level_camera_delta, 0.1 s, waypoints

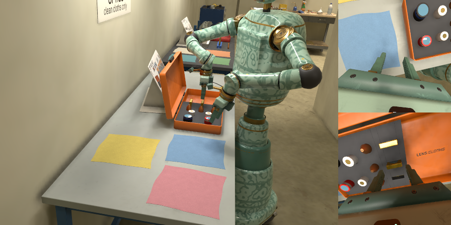R 225 623 1687, 0 100 0, 18 0 98, 60. L 241 601 1330, -28 94 20, 56 0 83, 48. Base. Camera 726, 2 40 92, 100 -5 0

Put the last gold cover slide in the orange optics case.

R502500516500500500510 L499500501501499500500 B500500500
